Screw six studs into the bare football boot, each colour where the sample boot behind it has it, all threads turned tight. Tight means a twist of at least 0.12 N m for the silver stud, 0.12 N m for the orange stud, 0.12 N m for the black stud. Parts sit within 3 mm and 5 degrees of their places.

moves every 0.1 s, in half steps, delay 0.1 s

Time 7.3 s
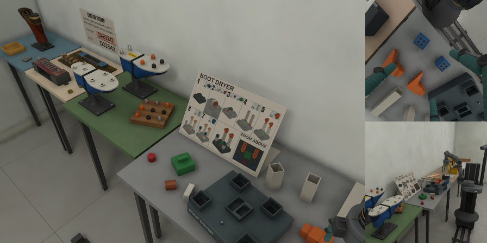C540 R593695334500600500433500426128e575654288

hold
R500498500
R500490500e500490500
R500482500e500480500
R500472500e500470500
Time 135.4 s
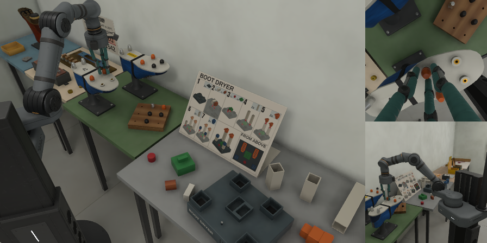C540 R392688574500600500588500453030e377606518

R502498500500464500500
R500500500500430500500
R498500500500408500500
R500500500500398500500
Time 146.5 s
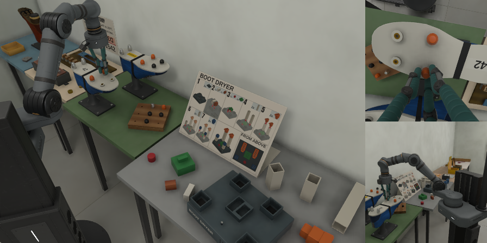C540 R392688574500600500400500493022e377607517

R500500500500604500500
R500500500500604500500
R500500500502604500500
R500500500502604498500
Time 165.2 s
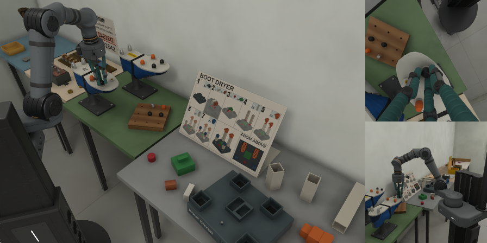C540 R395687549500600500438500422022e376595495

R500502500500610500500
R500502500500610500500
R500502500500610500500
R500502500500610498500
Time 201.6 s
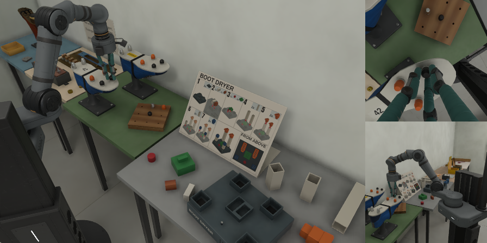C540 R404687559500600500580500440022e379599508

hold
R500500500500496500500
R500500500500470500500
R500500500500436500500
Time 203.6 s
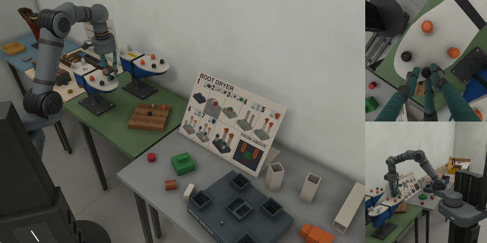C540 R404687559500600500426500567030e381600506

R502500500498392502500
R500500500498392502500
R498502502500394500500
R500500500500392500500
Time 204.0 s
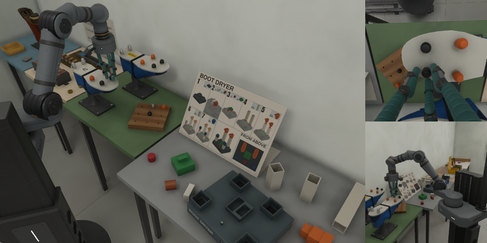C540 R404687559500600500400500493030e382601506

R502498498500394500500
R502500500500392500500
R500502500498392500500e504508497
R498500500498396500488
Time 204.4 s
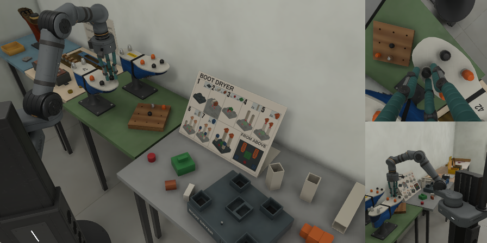C540 R404687559500600500437500423030e382601506

R500500500500428502500
R500500500500466502500
R500500500500490500500
hold
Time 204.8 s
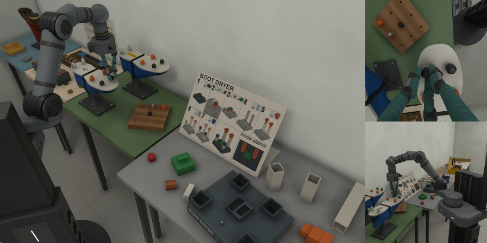C540 R404687559500600500486500401023e383602506

hold
R500500500500534500500
R500500500500570498500
R500500500500590498500
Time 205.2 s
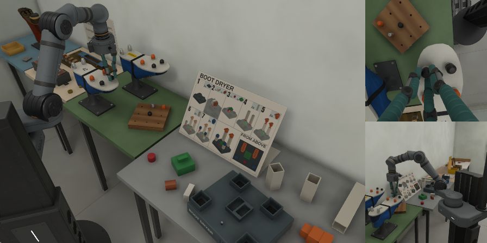C540 R404687559500600500477500403022e383602506

R500500500500598500500
R500500500500602500500
R500500500500604498500e500502498
R500500500500604498500
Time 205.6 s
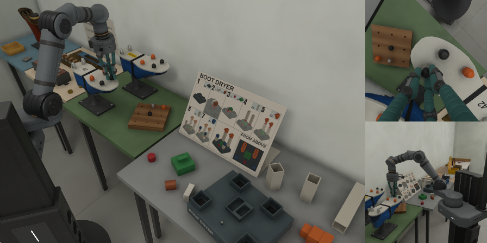C540 R404687559500600500419500442022e382601506

R500500500500604500500
R500500500500604500500
R500500500500604498500
R500500500500604498500
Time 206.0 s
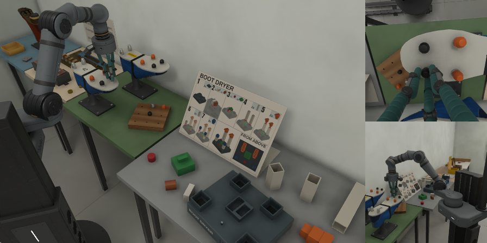C540 R404687559500600500401500516022e382602506

R500500500500602498500
R500500500500604498500
R500500500500604498500e500502498
R500500500500604498500
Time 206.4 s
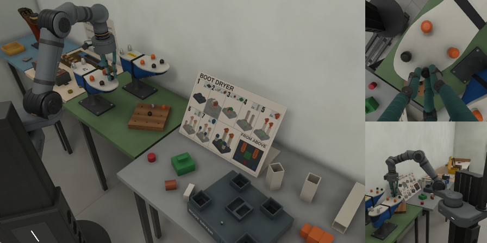C540 R404687559500600500441500581022e381601507

R500500498500604498500
R500500500500604498500
R500500500500604498500
R500500498500602498500
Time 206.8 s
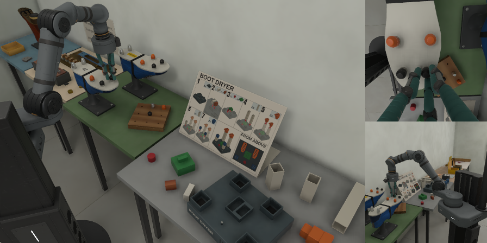C540 R404688559499600500515500599022e381601507

R500500498500604498500
R500500498500604498500
R500500500500604498500e500500500
R500500500500604498500
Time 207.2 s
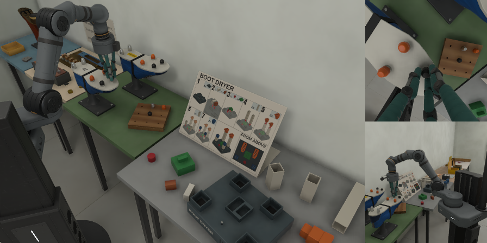C540 R404688559499600500580500560022e380599507

R500500500500602498500
R500500500500602498500
R500500500500600498500
R500500500500586500500
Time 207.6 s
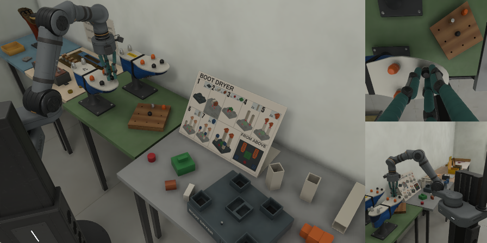C540 R404688559500600500599500487022e380599507

R500500500500564500510
R500500500500536500508
hold
hold
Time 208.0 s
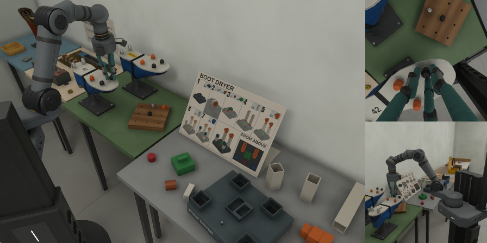C540 R404688559500600500582500442028e379598508

hold
hold
R500500500498464500500
R500500500498426500500
R500500500500406500500e507506493
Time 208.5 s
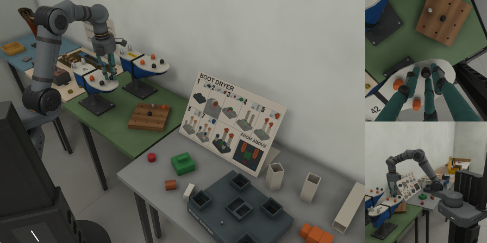C540 R404688559500600500587500451030e379599508

R500500500500396500500
R502500498500394500500
R500500500500392502500
R498500500500392502500
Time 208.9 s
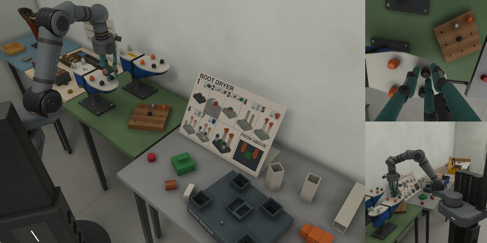C540 R404688559500600500597500523030e380600508

R500500500500392502500
R500500500500392500500
R500500500500392500500
R500500500500392500500e507506495
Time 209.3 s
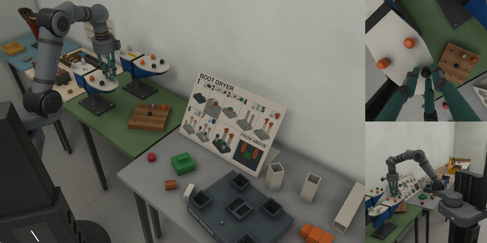C540 R404688559500600500550500587030e381600507

R500500500500392502500
R502500498498392502500
R500500502500392500500
R498500502500392500500
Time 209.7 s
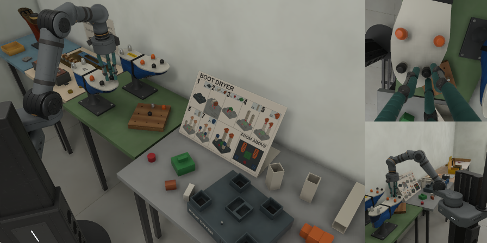C540 R404687559500600500471500596030e382601506

R500500500500392500500
R502500498498392502500
R502500500498392502500
R500500502500394500500
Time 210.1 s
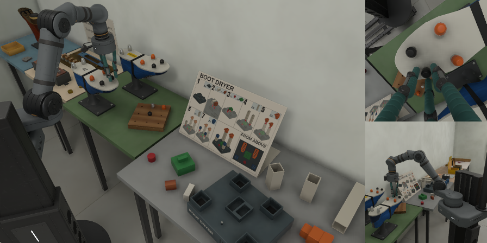C540 R404687559500600500411500545030e382601506

R500500500500394500500e503506495
R500500498500392500500
R500500498500392500500
R500500500498392500500
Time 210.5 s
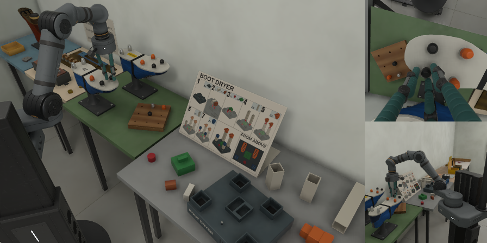C540 R404687559500600500406500467030e382602506

R498500502498392500500
R500502502500392502500
R500500500500398502488
R502500498500434500500
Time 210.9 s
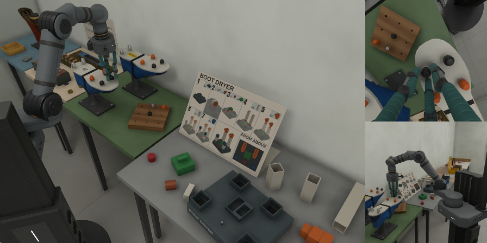C540 R404688560500600500460500408030e382602506

R500500500500472500500
hold
hold
hold
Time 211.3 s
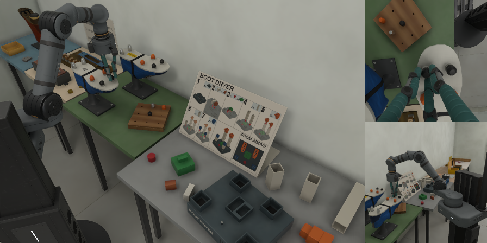C540 R404688559500600500490500401022e382602506

hold
R500500500500536500500e504506499
R500500500500572500500
R500500500500590500500
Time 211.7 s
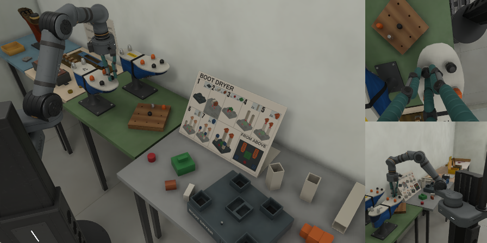C540 R404688559500600500471500404022e383602505

R500500500500598498500
R500500500500604498500
R500500500500604500500
R500500500500604500500
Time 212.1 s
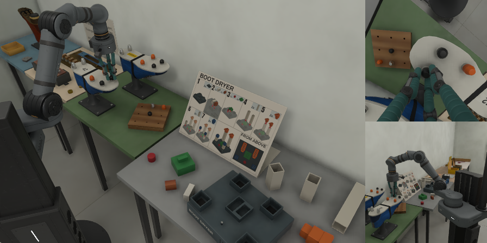C540 R404688559500600500414500449022e382602506

R500500500500606500500e502502500
R500500500500604500500
R500500500500604500500
R500500500500604498500
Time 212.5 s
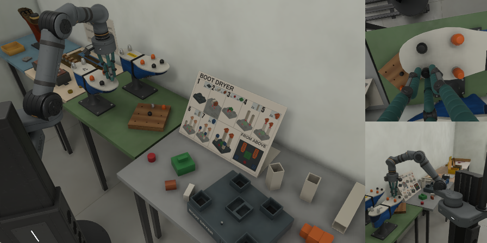C540 R404688559500600500403500524022e382602506

R500500500500606498500
R500500500500604500500
R500500500500604500500
R500500500500604498500e500500500
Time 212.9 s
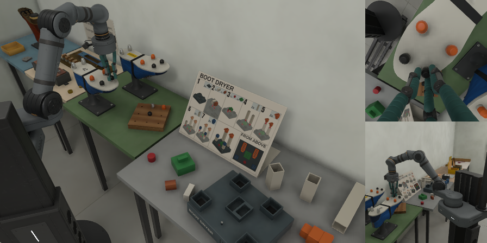C540 R404688559500600500449500586022e382601507

R500500500500604498500
R500500500500606498500
R500500500500606498500
R500500500500604498500
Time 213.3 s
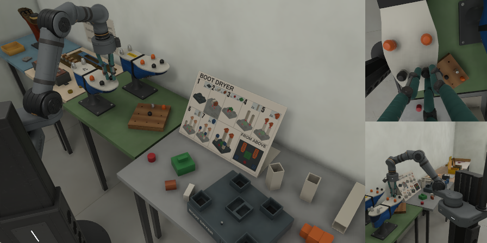C540 R404688559500600500525500597022e381600507

R500500500500604498500
R500500500500604498500
R500500500500604498500e500502500
R500500500500606498500
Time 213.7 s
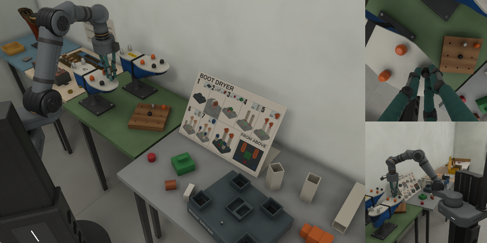C540 R404688559500600500586500551022e380599507

R500500500500604498500
R500500500500604498500
R500500500500602498500
R500500500500586500500
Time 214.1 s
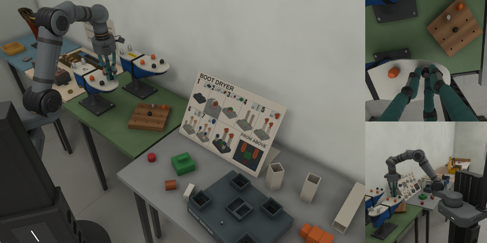C540 R404688559500600500597500475022e380599508

R500500500500564500510
R500500500500534500508
R500500500500512500500
hold
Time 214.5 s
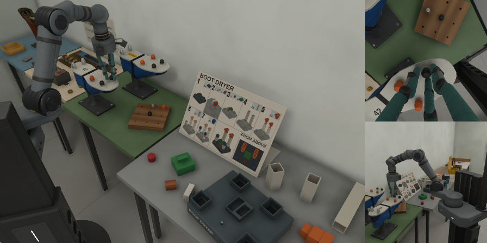C540 R404688560500600500580500440030e379599508

hold
hold
R500500500500464500500
R500500500500426500500
R500500498500406500500
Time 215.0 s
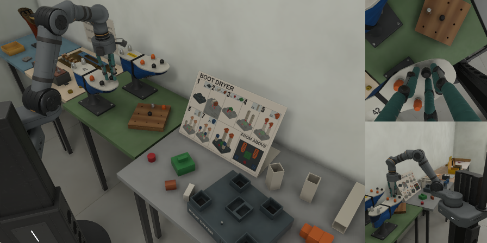C540 R404688560500600500586500448030e379599508

R500500498500398500500e507506495
R500500500500394500500
R502500500500392500500
R500500500500392500500
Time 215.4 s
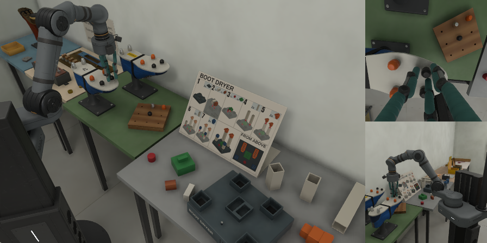C540 R404688559500600500598500520030e380600507

R500500500500392500500
R500500500500394502500
R500500500498394502500
R500500502500394500500
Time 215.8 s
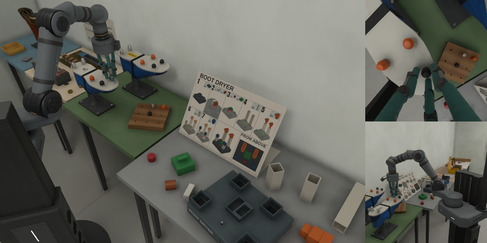C540 R404688559500600500553500585030e381600507

R500500502500392500500e507506495
R500500500500392500500
R502500498500392502500
R500500500498392502500
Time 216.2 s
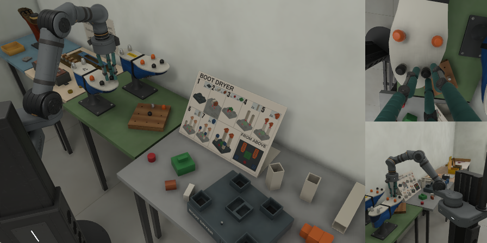C540 R404688559500600500476500597030e382601506

R498500500498394500500
R498500500500394500500
R500500500500394502500
R502500500500392502500
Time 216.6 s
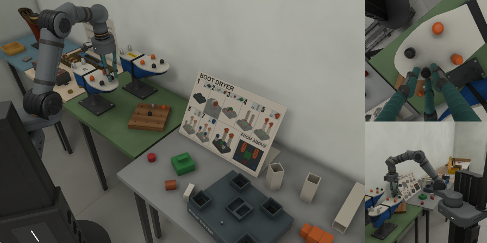C540 R404688559500600500413500550030e382601506

R502500500500392500500e505508497
R500500500500392500500
R500500498500394500500
R500500500500394500500
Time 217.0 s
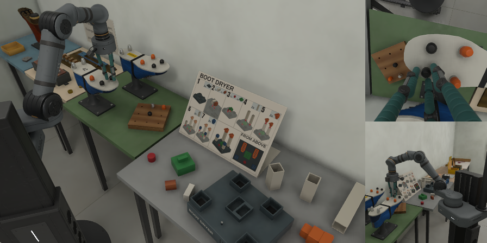C540 R404688559500600500404500471030e382602506

R500500502498394500500
R500500500498392500500
R500500500500400500482
R500500500500434500500
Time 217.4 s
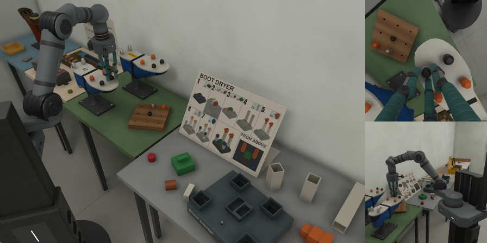C540 R404688559500600500454500411030e382602506

R500500500500472500500
hold
hold
R500500500500500500500
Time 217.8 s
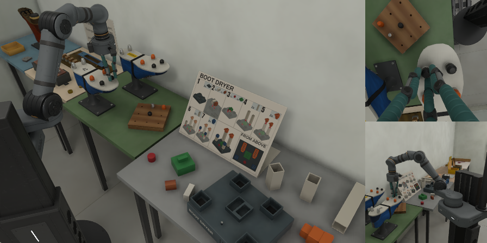C540 R404688559500600500483500401022e382602506

hold
hold
R500500500500534500500
R500500500500572500500
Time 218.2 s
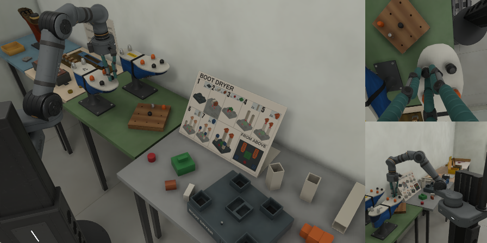C540 R404688559500600500483500401021e382602506

R500500500500592500500e502504500
R500500500500600500500
R500500500500604500500
R500500500500606500500
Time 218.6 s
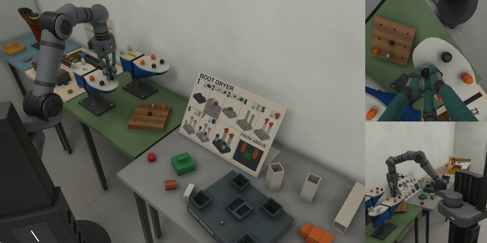C540 R404688559500600500428500430021e382602506

R500500500500606498500
R500500500500604498500
R500500500500604500500e502502500
R500500500500604498500
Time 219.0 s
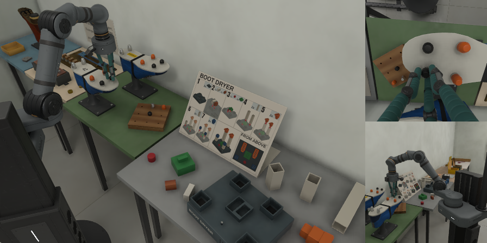C540 R404688559500600500400500503021e382601506

R500500500500606498500
R500500500500606500500
R500500500500604498500
R500500500500604498500
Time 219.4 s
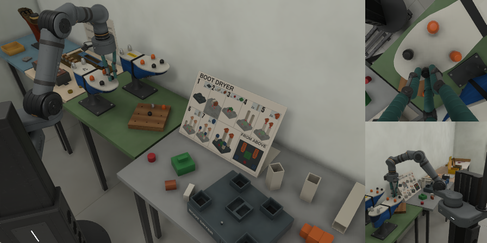C540 R404688559500600500431500573021e382601506

R500500500500604498500e500500500
R500500500500606498500
R500500500500606498500
R500500500500606498500
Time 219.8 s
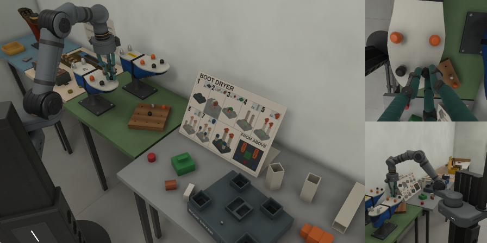C540 R404688559500600500503500600021e382601506

R500500500500604498500
R500500500500604498500
R500500500500606498500
R500500500498606498500e498502502
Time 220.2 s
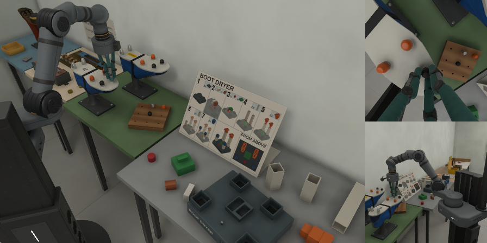C540 R404688559500600500573500568021e381600507

R500500500498606498500
R500500500500602498500
R500500500500590498500
R500500498500576500500
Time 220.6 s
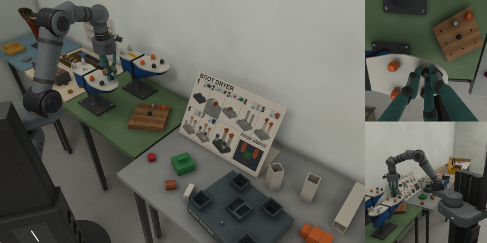C540 R404688559500600500600500498022e380599507

R500500500500558500500
R500500500500540500500
R500500500500520500500
hold
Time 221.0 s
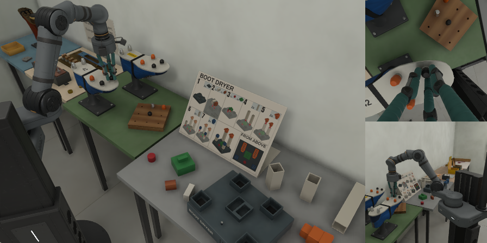C540 R404688559500600500590500457022e379599508

hold
R500500500500504500510
R500500500500504500509
hold
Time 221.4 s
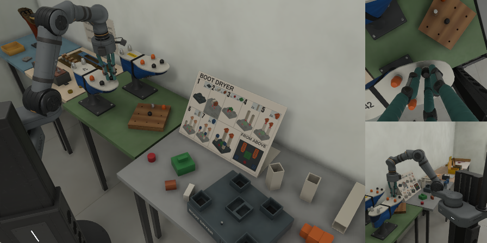C540 R404688559500600500589500455023e379599508

hold
hold
hold
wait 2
R500488500
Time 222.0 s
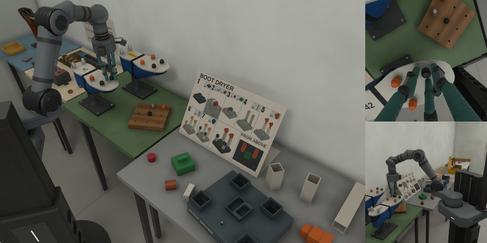C540 R404688559500600500589500454031e379599508

R500472500
R500456498
R501444496500500500533
R506430491
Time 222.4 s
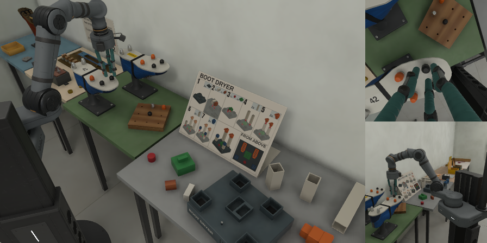C540 R404681559500600500589500454031e378598507

R507424484
R508432480
R508444480
R507460484
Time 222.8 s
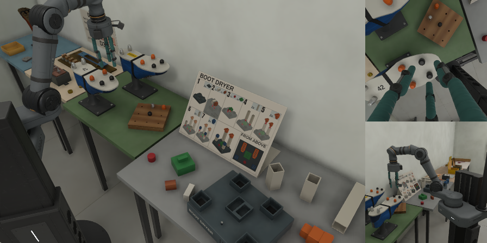C540 R406665556500600501589500454055e377596504

R506474491
R503488495
R500496498
R500500500
